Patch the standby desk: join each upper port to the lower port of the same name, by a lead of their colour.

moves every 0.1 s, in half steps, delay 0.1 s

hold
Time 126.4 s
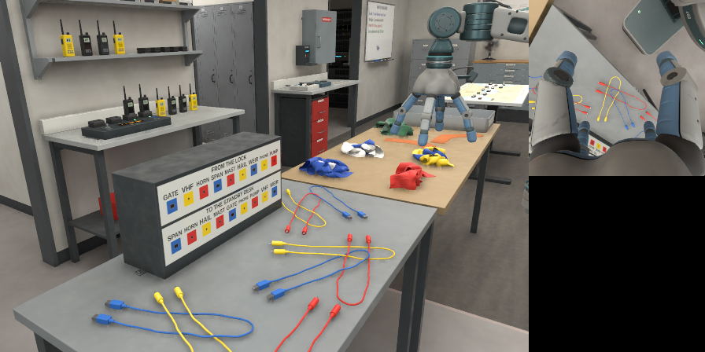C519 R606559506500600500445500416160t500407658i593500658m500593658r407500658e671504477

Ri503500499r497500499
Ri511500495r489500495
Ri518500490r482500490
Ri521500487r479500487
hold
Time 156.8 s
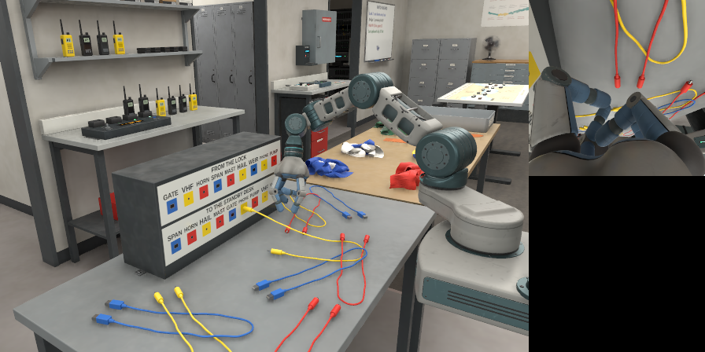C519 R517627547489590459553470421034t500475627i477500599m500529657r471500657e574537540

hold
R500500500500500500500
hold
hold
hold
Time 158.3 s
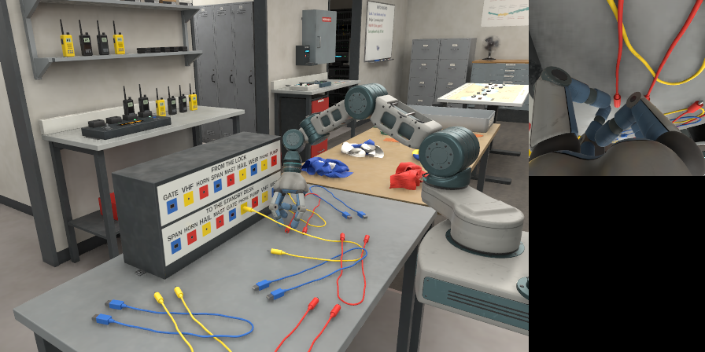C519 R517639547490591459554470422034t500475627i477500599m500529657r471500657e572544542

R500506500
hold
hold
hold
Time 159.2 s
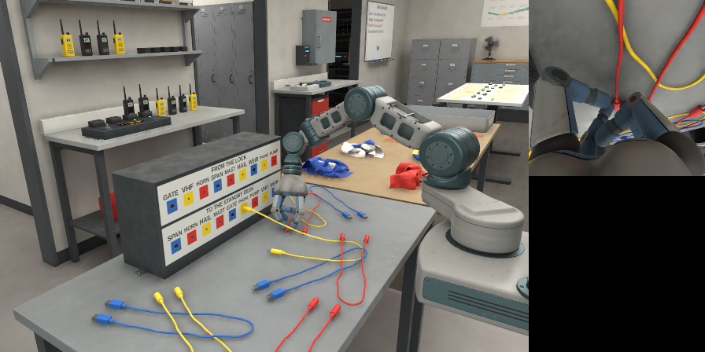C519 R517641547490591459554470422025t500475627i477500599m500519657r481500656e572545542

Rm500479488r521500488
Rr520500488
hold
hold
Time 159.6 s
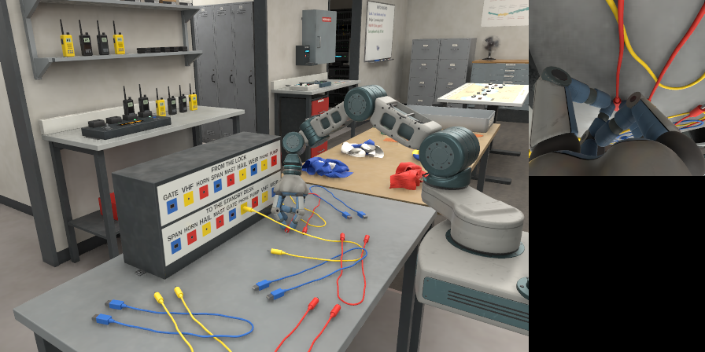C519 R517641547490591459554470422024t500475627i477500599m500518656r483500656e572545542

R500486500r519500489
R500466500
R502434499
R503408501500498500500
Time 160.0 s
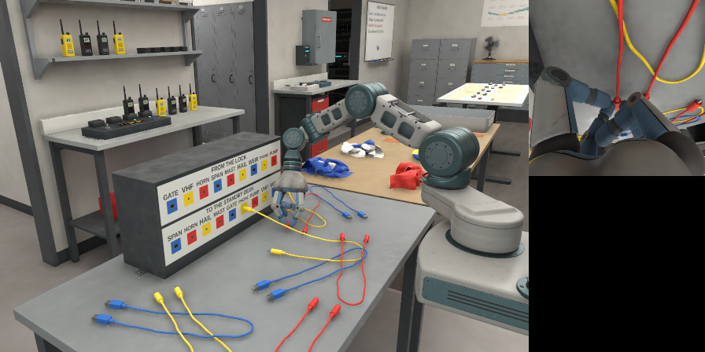C519 R517636547490591459554470421024t500475627i477500599m500518656r483500655e572543541

R507396503
R515396505
R530406510499494498500
R548422517499490498500
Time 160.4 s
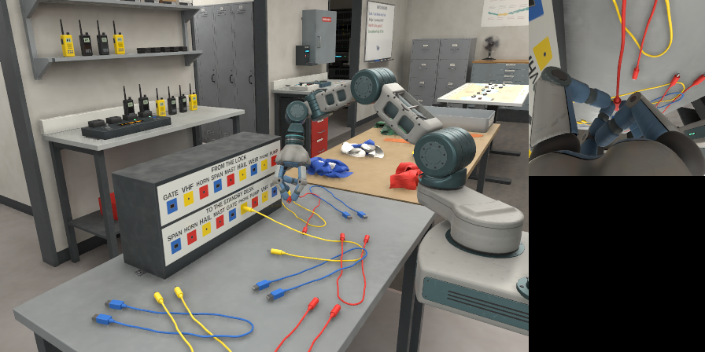C519 R519614548490591459555471422024t500475627i477500599m500518656r483500655e575533539

R570450525497486499500
R587476531497484499500e535486511
R595490533499482498500e543484509
R597496532499480498500e546486510
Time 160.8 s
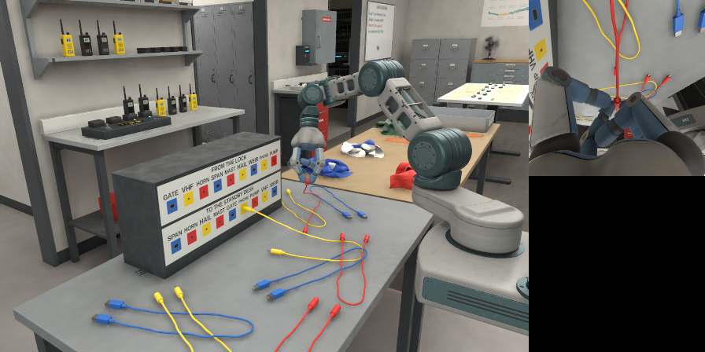C519 R535604554495591458563471428024t500475627i477500599m500518656r483500655e581528540

R594498534500482500500e548486510
R594498534500482500500e548490510
R595498533499482498500e551498514
R594500534499482498500
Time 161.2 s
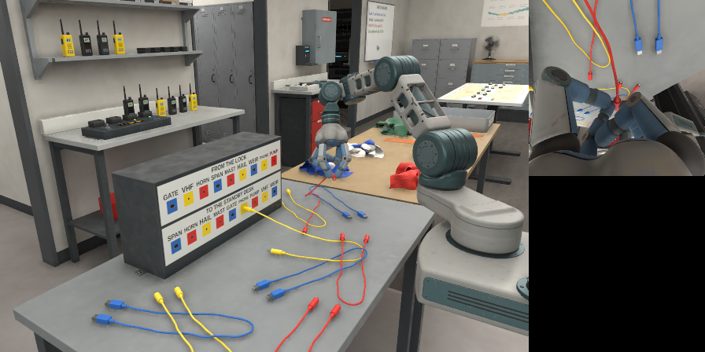C519 R555603562500591458572471437024t500475627i477500599m500518656r483500655e592525542

R592502535500482500500
R593504532500482500500
R593504532502482499500e557510517
R591506534501482497500e555512513
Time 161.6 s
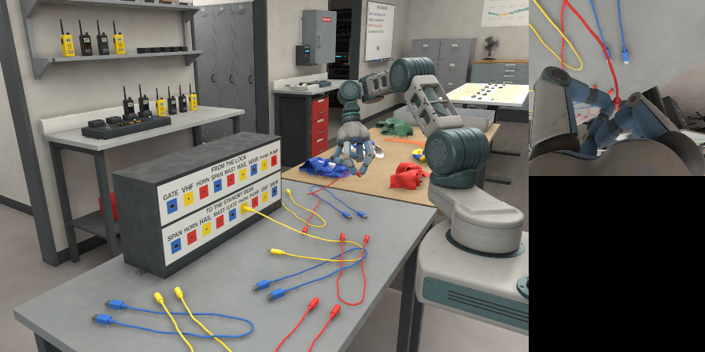C519 R576604569506591458580471448024t500475627i477500599m500518656r483500655e604527547

R591510533499484498500
R591518534500484500500
R588532533500484500500e560542522
R581546528500484500500e558552518
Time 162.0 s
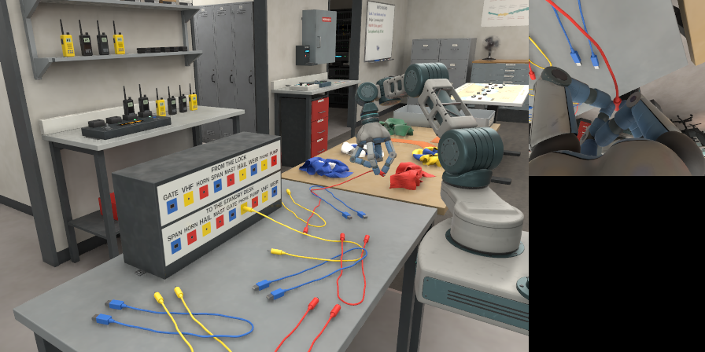C519 R595607576511591459586471458024t500475627i477500599m500518656r483500655e616531551

R556570519502488499500e550574516
R533588512502494499500e539590514
R519592507500496500500e525592510
R509586504e516584504
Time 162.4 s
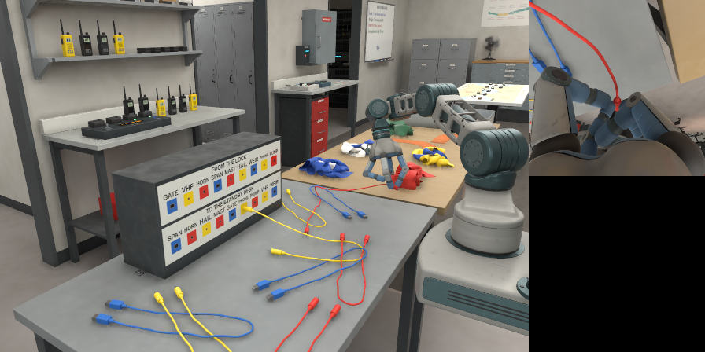C519 R607623580515590460589470465024t500475627i477500599m500518656r483500655e626546554

R503572501e509576504
R503556501e507558500
R501542502e504544500
R500528500
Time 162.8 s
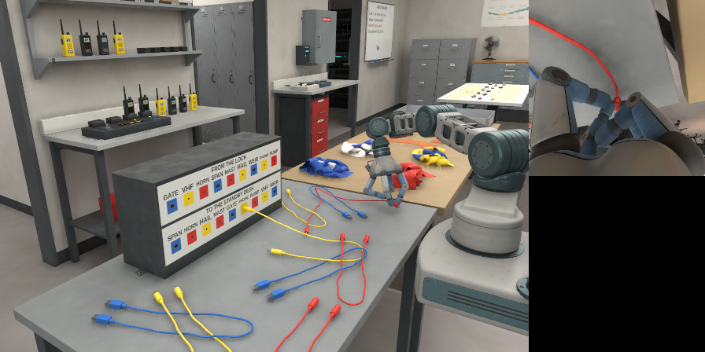C519 R608638581515590460589470466024t500475627i477500599m500518656r483500655e629562556

R497516499
R498510501
hold
hold
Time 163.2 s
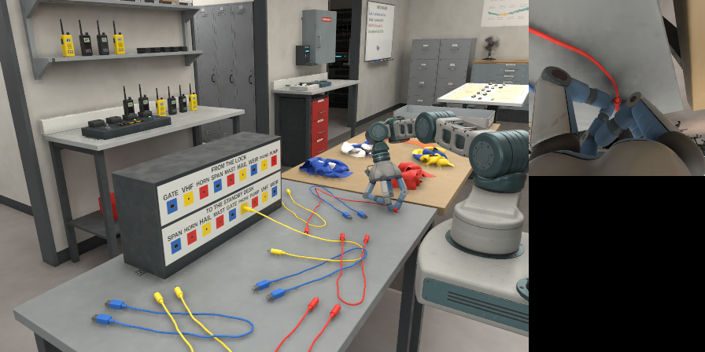C519 R608641581515591460589470465024t500475627i477500599m500518656r483500655e629566556

hold
Rm500510499r490500499
hold
Rm500510498r490500499
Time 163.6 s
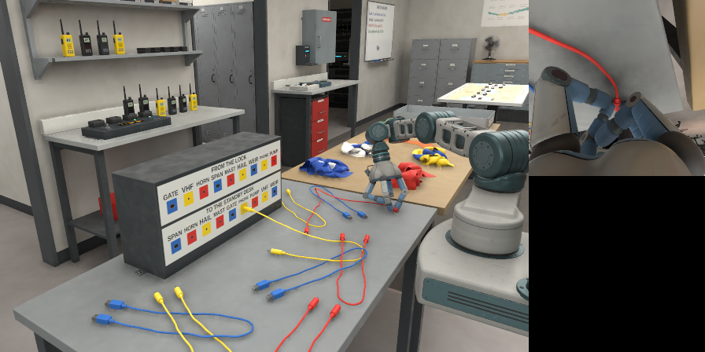C519 R608641581515591460589470465026t500475627i477500599m500521655r480500655e629566556

Rm500512500r489500499
Rm500504501r494500501
Rm500501502r498500502
Rm500497502r501500503
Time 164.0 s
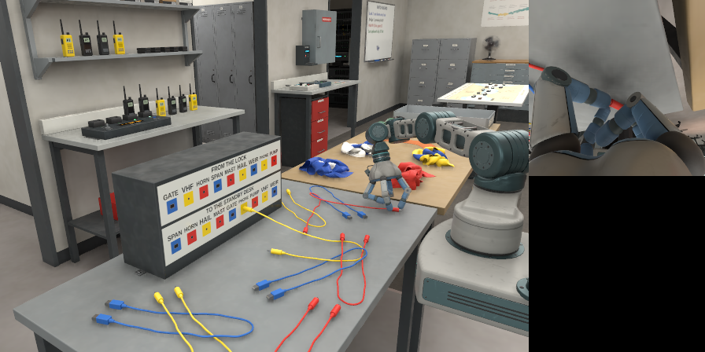C519 R608641581515591460589470465037t500475627i477500599m500531655r469500655e629567556

Rm500498502r502500502
hold
Rm500499501r501500501
hold
hold
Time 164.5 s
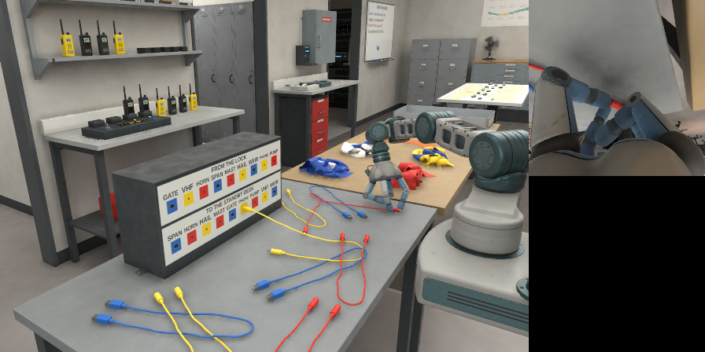C519 R608641581515591460589470465034t500475627i477500599m500529657r471500657e629567556

R495484496
R486466492500504500500
R454452479499510498500
R424448464497516499500
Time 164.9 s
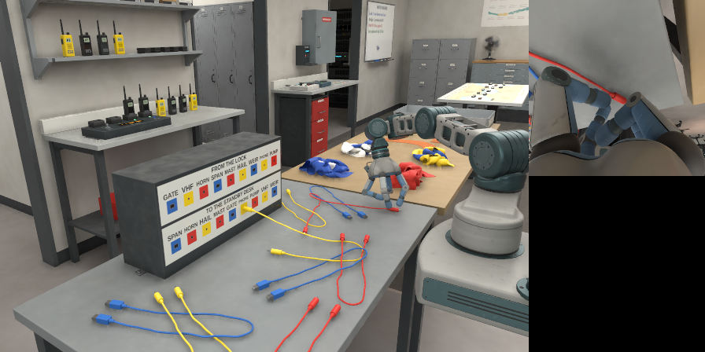C519 R606636580514591460588470463034t500475627i477500599m500528658r471500658e628563555

R405456455496520498500
R401468453494522499500
R398478452496522500500
R398484452496524500500
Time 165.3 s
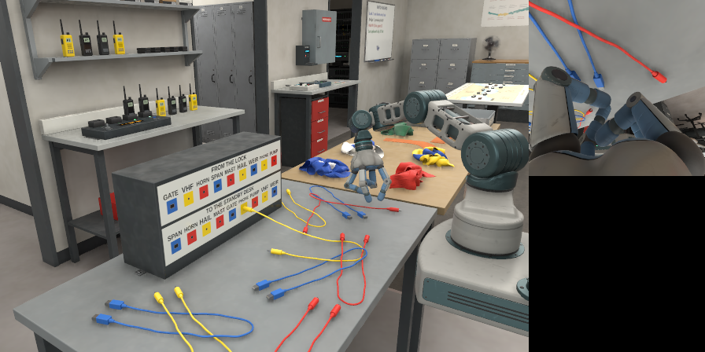C519 R585628570509589456581468452034t500475627i477500599m500528658r471500658e618551553

R399488449496524500500
R398492452496522500500
R397492450496522500500
R397494450496524500500
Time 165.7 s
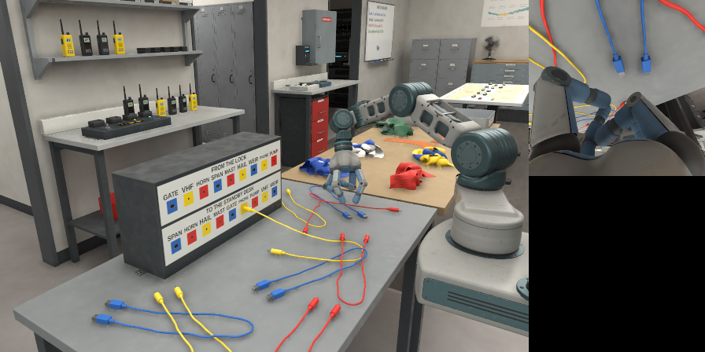C519 R563625559502588453572466439034t500475627i477500599m500528658r471500658e606545550

R397498450496524500500
R400502451497522502500
R410508457497520502500
R424512464497518502500
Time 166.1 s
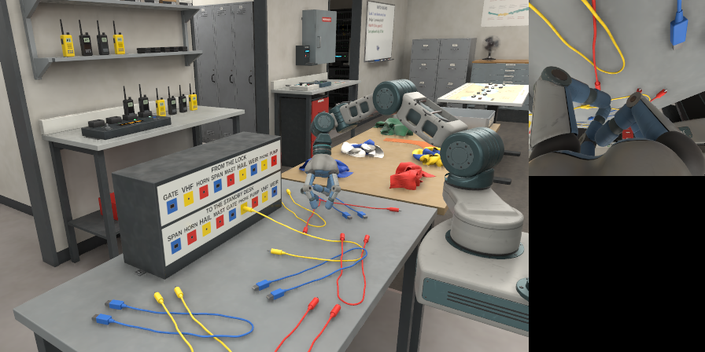C519 R540625548493587451561464429034t500475627i477500599m500528658r471500658e593542546

R448518476498512501500
R473518486498506501500
R492510495
R498504501501502502500
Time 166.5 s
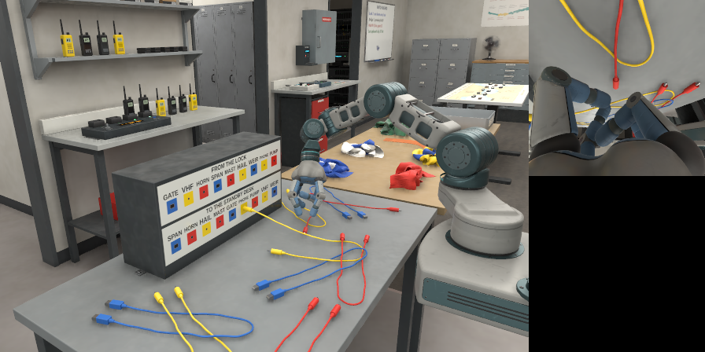C519 R531629544489586449556463426034t500475627i477500599m500528658r471500658e586544544

hold
hold
hold
hold
hold
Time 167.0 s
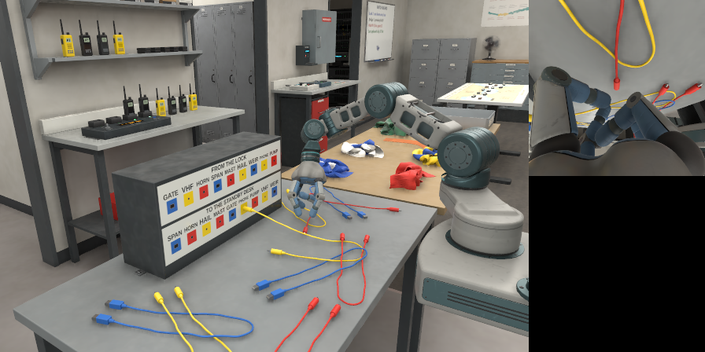C519 R531629544489586450555464425034t500475627i477500599m500528658r471500658e587544544

R499508498
R501518497
R501530497500502500500
R499540498
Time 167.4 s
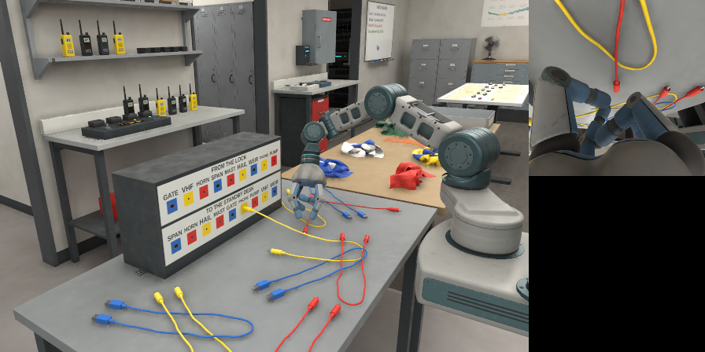C519 R531632544489586450555464425034t500475627i477500599m500528658r471500658e587545544

R499540498500502500500
R499534498500502500500
R500524500
R500518500
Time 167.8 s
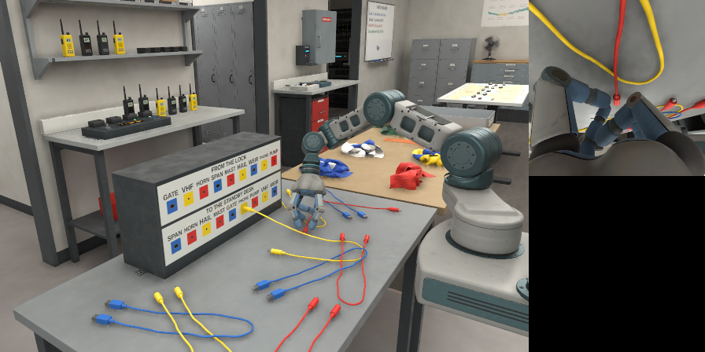C519 R530640543488586450554463424034t500475627i477500599m500528658r471500658e586549545

R500512500
hold
hold
R500500500
hold
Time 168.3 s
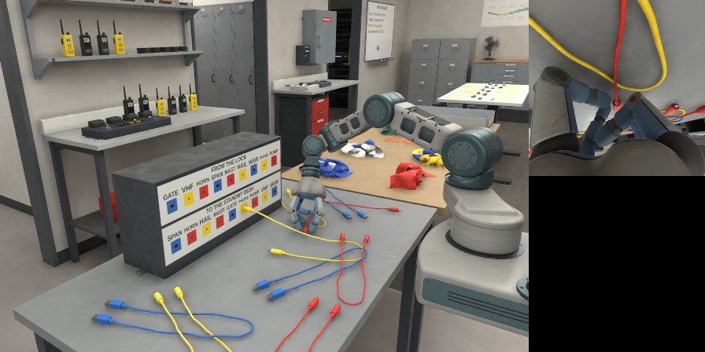C519 R530642543488586450554464424034t500475627i477500599m500528658r471500658e586551545

hold
Rm500490500r511500500
Rm500483495r517500495
Rm500482494r518500494
Rm500480491r521500490
Rm500479488r521500488
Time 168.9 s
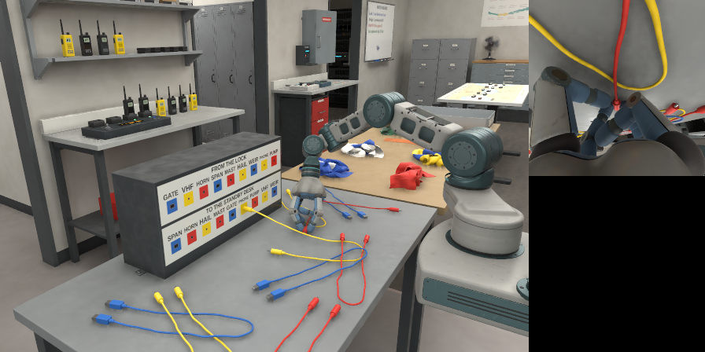C519 R530641543488586450554464424025t500475627i477500599m500519656r480500657e586551545

Rr521500488
hold
hold
hold
R500486500500504500500
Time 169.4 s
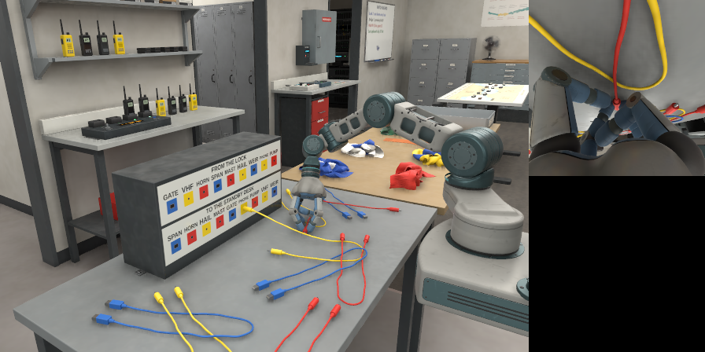C519 R530641543488586450554464424023t500475627i477500599m500518656r482500656e586551545

R498468501500508500500
R496448500500524500500
R491438501500540500500
R491440501500550500500
